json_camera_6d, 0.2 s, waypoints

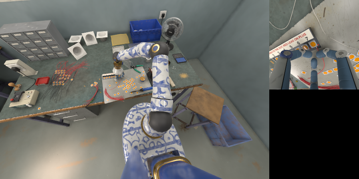R -159 -113 876, -13 51 85, 66 68 -30, 13, tips 0 -14 133, 13 7 133, -13 8 132. Base. Camera 1481, 0 -49 -87
{"arm": {"position": [-0.159, -0.113, 0.876], "rotation": [0.737, -0.528, 0.423, 0.664, 0.683, -0.305], "gripper": 0.013, "thumb": [0.000, -0.014, 0.133], "index": [0.013, 0.007, 0.133], "middle": [-0.013, 0.008, 0.132]}, "base": [0.000, 0.000, 0.000]}

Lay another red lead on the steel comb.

{"arm": {"position": [-0.150, -0.113, 0.875], "rotation": [0.744, -0.577, 0.338, 0.668, 0.654, -0.354], "gripper": 0.014, "thumb": [0.000, -0.015, 0.133], "index": [0.012, 0.007, 0.132], "middle": [-0.013, 0.007, 0.132]}, "base": [0.000, 0.000, 0.000]}
